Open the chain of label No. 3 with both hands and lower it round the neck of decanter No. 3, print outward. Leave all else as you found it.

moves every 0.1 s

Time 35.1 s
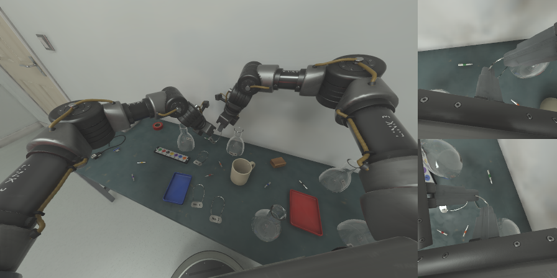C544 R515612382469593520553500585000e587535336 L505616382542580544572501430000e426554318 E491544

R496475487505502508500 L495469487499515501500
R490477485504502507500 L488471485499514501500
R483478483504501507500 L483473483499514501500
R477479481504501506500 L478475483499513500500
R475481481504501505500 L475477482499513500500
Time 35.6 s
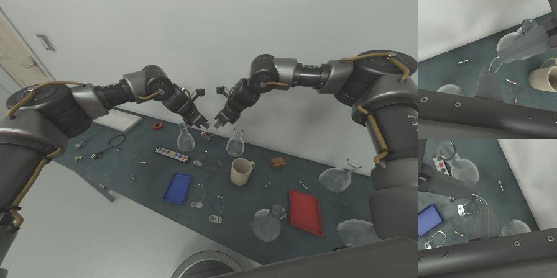C544 R508600374458586528556500583000e595532333 L499601374550581531552501414000e415543315 E491544

R475483482503501505500e491490500 L476480482499512501500
R477484484502501504500 L478483484499510501500
R483487487502500503500 L483487488499507500500
R489492491502500503500 L489491492499505500500
R495497496 L495496496
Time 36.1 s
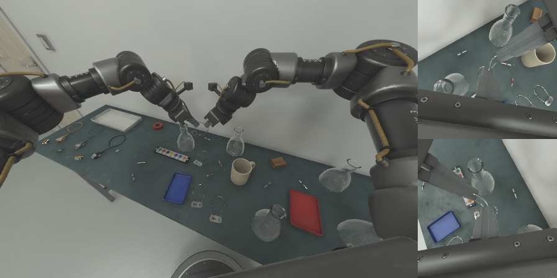C544 R499593366453582533557500582000e591528334 L489593367554582522537500407000e406538311 E491544

R499499499
L500500500
hold
hold
hold
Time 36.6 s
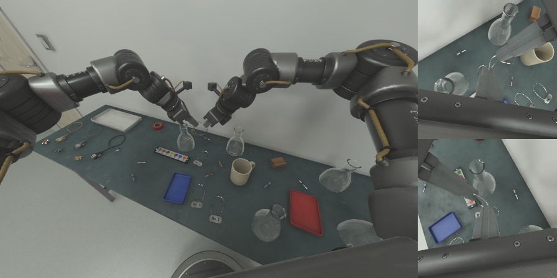C544 R498593366453582533557500582000e591528333 L489593367554582521537500407000e405538311 E491544

hold
hold
hold
hold
hold
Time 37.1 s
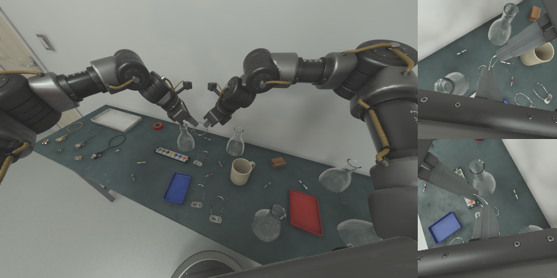C544 R498593366453582533557500582000e591528333 L489593367553582521537500407000e405538311 E491544

hold
hold
hold
B500500496
B500500484
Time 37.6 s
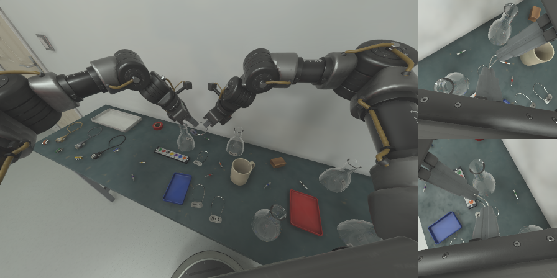C544 R498593366453582533557500582000e591528333 L489593367554582521537500407000e405538311 E491544

B500500465
R503500500 L503500500500501500500 B500500449
B500500439
B500500437
B500500443
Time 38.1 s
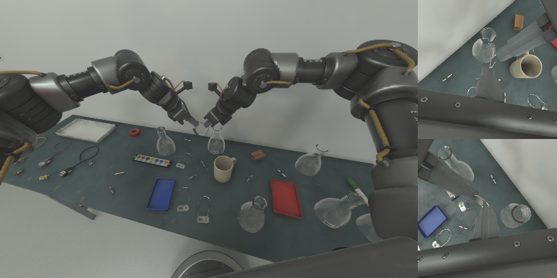C544 R498593366452582533557500582000e591528333 L489593367554582521536500407000e405538311 E491544

B500500457
B500500475
hold
R497500500 L497500500
hold
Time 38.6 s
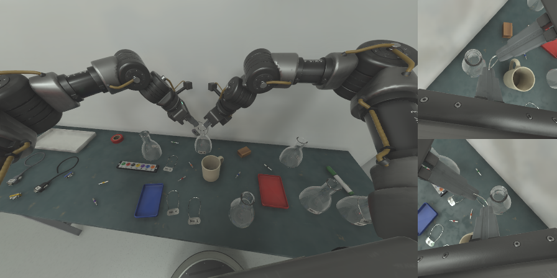C544 R498593366452582533557500582000e591528333 L489593367554582521536500407000e405538311 E491544

hold
hold
hold
hold
hold
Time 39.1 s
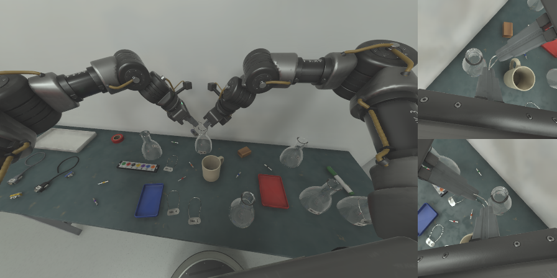C544 R498593366453582533557500582000e591528333 L488593367554582521536500407000e405538311 E491544

hold
hold
hold
hold
hold
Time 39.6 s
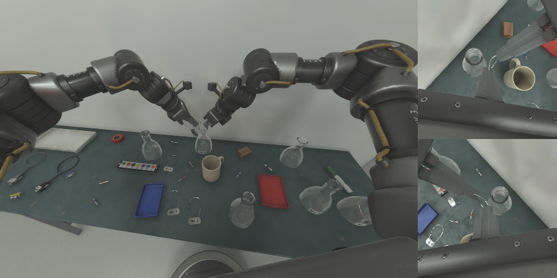C544 R498593366453582533557500582000e591528333 L488593367554582521536500407000e405538311 E491544

hold
hold
hold
hold
hold
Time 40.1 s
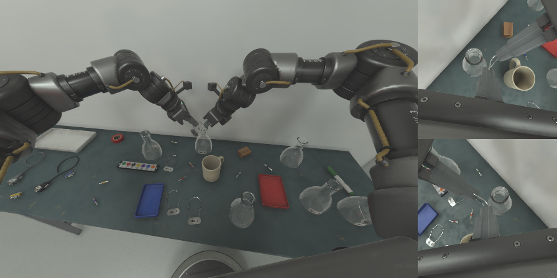C544 R498593366453582533557500582000e591528333 L488593367554582521536500407000e405538311 E491544

hold
hold
hold
hold
hold
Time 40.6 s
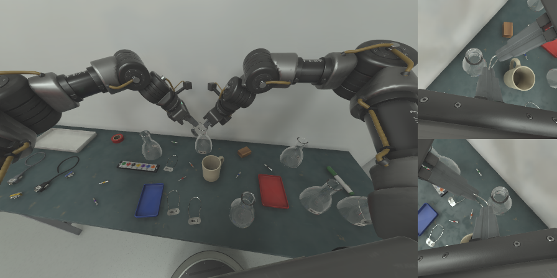C544 R498593366453582533557500582000e591528333 L488593367554582521536500407000e405538311 E491544

hold
hold
hold
hold
hold
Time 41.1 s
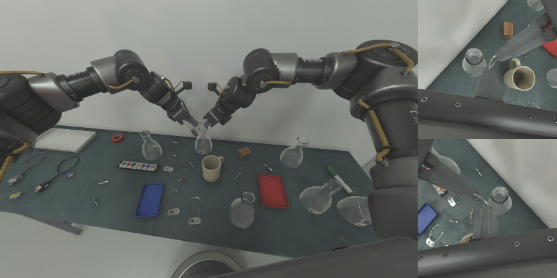C544 R498593366453582533557500582000e591528333 L488593367554582521536500407000e405538311 E491544

hold
hold
hold
hold
hold
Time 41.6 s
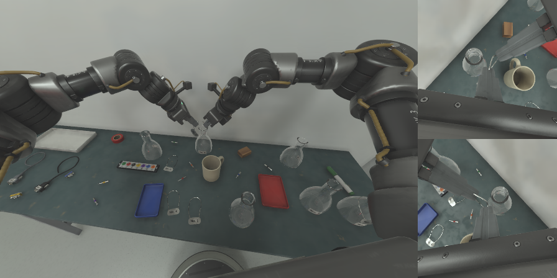C544 R498593366453582533557500582000e591528333 L488593367554582521536500407000e405538311 E491544

hold
hold
R500509501 L500509501
R500517503 L500517503
R501519509 L500519510
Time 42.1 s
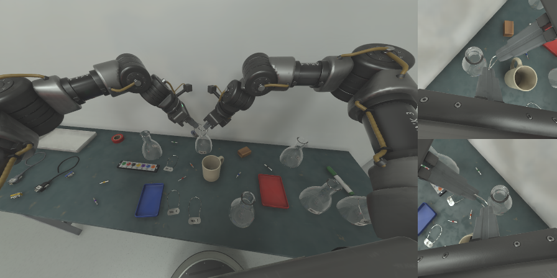C544 R498596366453582533557500582000e591531334 L488596367554582521536500407000e405540312 E491544

R502514516 L501514516
R503509519 L502509519
R503505520 L503505520
R503503519 L502503519500499501500
R502503516 L502502517
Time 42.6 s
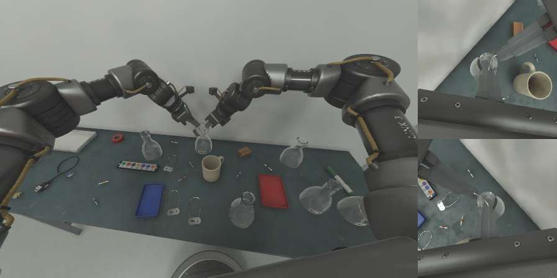C544 R499601375453582533557500582000e590535335 L489601377554582521536500407000e412542314 E491544

R502502515500500500500 L502502516
R502501515 L501502515
R502502515 L501503514
R502504513 L501504513
R502508509 L501507509
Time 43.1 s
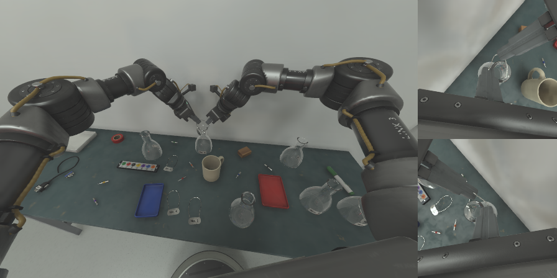C544 R500602383452582532557500582000e589537336 L490602384553582521537500407000e420542316 E491544

R502511506 L501510506
R501513503 L501513503
R500514501 L500515501
R499515500 L499516501
R500515500 L499516501
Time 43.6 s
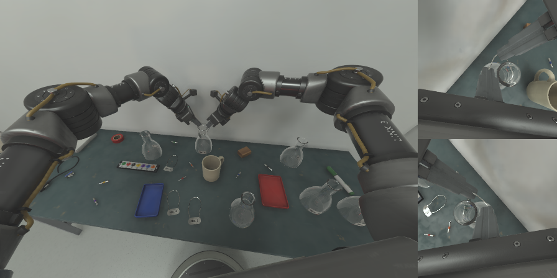C544 R500609385453582532557500582000e589542337 L490609386553582521537500407000e422546317 E491544

R500515500 L500515500
R500516500 L500515499
R500514500 L500514499
R500512499 L500512499
R500507499 L500507500
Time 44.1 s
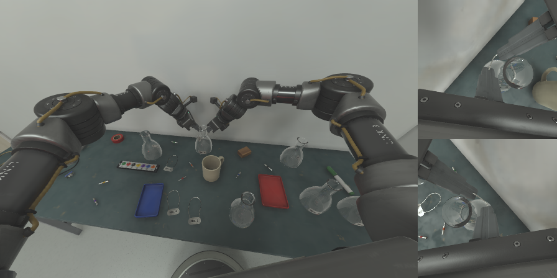C544 R500617385453582533557500582000e588546338 L490617386553582521537500407000e422551317 E491544

hold
hold
R500500500
hold
R500500500
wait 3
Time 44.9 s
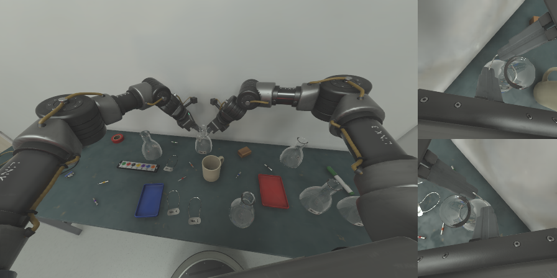C544 R500617385453582533557500582000e588547338 L490617386553582521537500407000e422551317 E491544

hold
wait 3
L499500501
L499500502500500500512
L499500503
L499499504
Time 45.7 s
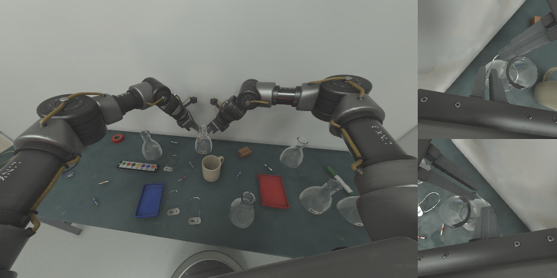C544 R500617385453582533557500582000e588547338 L490617387553582521537500407012e423551317 E491544

R501500501 L498498502
R502500502500500500512 L497495500
R502500503 L494491498
R502499503 L492487497
R502498501e499495500 L491485497
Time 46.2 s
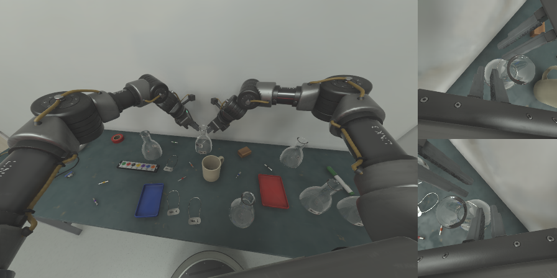C544 R501617386453582533557500582012e589547338 L487614387553582521537500407012e421549317 E491544

R503496499 L491485497
R503494498 L493487497
R504493498 L494489498
R503494498
L499498499
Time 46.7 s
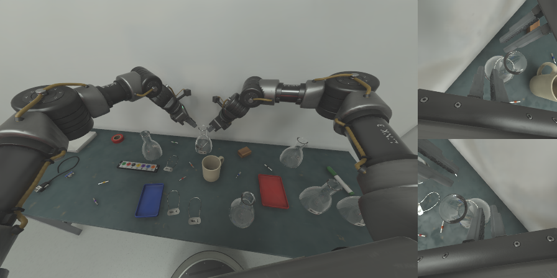C544 R503615385453582533557500582012e590545337 L484608386553582521537500407012e417545316 E491544

hold
hold
R503492497 L496490499
R508483494500500500503 L492479497500500500503
R513472491 L488469496
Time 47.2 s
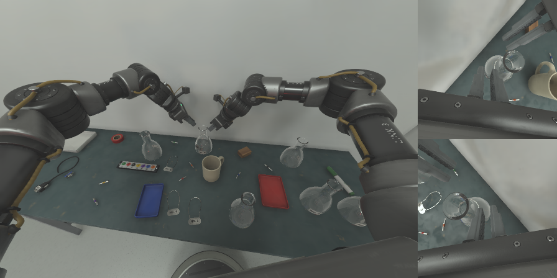C544 R504612384453582533557500582012e592542336 L483604385553582521537500407012e416543315 E491544

R515466489500500500510 L486467494500500500510
R516459490 L486466495
R517455490500500500506 L486468495500500500506
R516455490 L489470496
R514460490 L490473497
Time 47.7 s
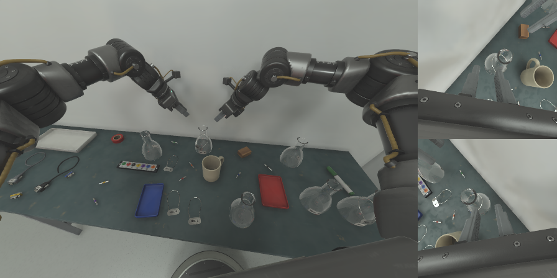C544 R513591379452581533557500582028e602531330 L476588383553582522537500407028e410533311 E491544

R511470493 L492480498
R507481496 L494488498
R503491499 L497494500
R500497500499500499503 L499498500500501500503
R500500500e498495499
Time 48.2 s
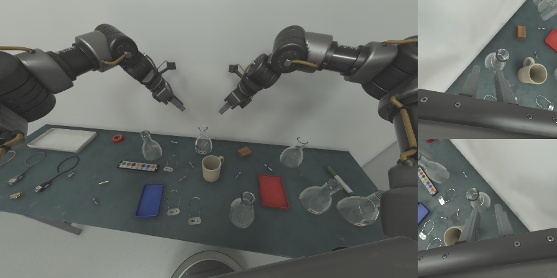C544 R516582377453582533557500582030e604526328 L473582382553582521536500407029e409529310 E491544

R500500500500500500500 L500500500500500500500
hold
hold
hold
hold
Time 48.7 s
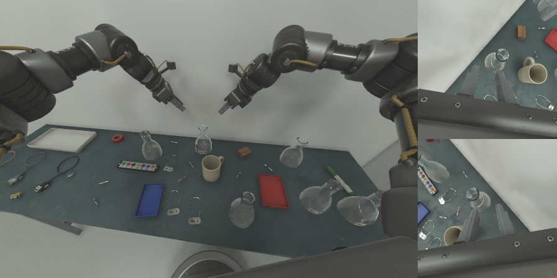C544 R516582377453582533557500582031e604525327 L473581382553582521536500407031e409529310 E491544

hold
hold
hold
hold
hold
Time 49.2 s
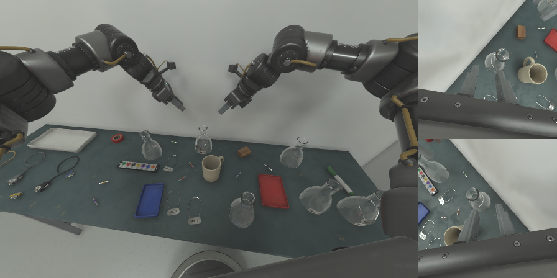C544 R516582377453582533557500582031e604525327 L473581382553582521536500407031e409529310 E491544

done
